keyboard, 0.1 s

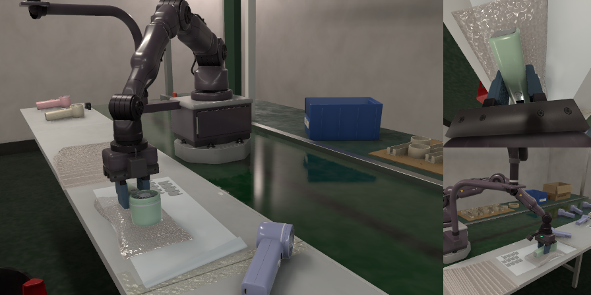R -181 316 768, 0 100 0, 86 0 51, 30. Camera 1114, -1 27 96, 100 2 0

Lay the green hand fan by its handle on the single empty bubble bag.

> f6 x30
